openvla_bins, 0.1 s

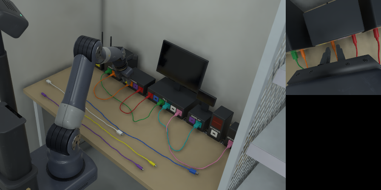R -86 -75 1884, 18 57 80, 74 45 -49, 21. Base. Camera 1969, 8 -79 -61

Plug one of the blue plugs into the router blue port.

117 125 114 129 122 123 50 128 128 128
